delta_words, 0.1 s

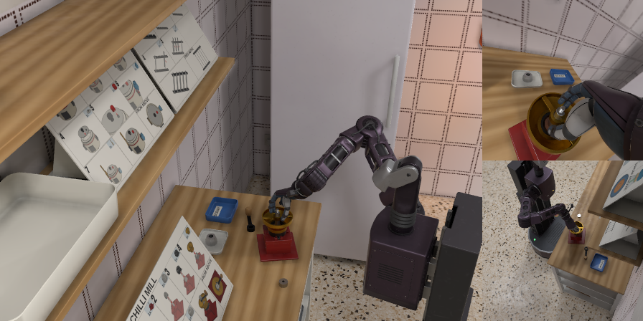R 94 1133 1461, -25 95 -18, -57 0 82, 41, tips 13 12 105, 20 66 105, 5 66 105, -9 34 56, -18 33 50. Base. Camera 1281, -1 53 85, 100 3 0

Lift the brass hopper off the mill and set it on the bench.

R down 7 open 1t500500500m500501500r500500499l500500500 B500500500
